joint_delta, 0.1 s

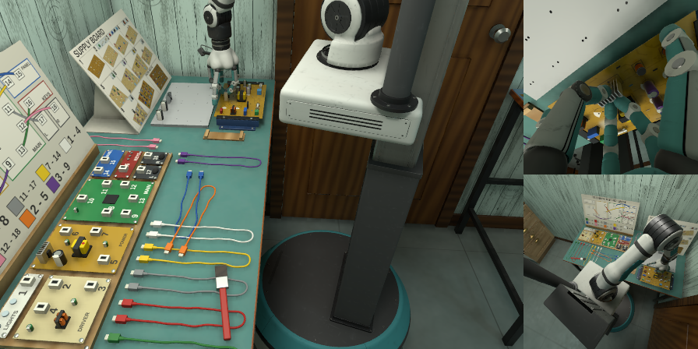R joints 27 43 110 -4 30 140, 476 -221 847, -7 0 -100, -96 -29 7, 8, tips 0 -12 146, 89 -29 145, 7 10 146, -7 10 146, -89 -29 145. Torso joints 742. Base. Camera -31 914 1461, 24 -74 -62, -95 -32 1

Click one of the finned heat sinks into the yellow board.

R499503496500501501492t500522486i500500500m494482489r507481488l500500500
